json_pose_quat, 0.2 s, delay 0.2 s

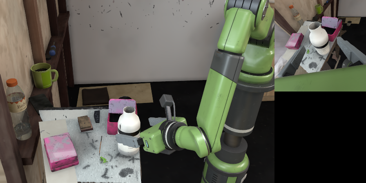R 357 179 96, 53 -70 -47, -80 -60 0, 104. Camera 399 790 608, -5 -84 -54, -100 4 3
{"arm": {"position": [0.357, 0.179, 0.096], "rotation": [0.227, 0.767, -0.383, 0.462], "gripper": 0.104}}

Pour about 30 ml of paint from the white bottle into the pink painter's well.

{"arm": {"position": [0.329, 0.217, 0.131], "rotation": [0.228, 0.767, -0.383, 0.462]}}
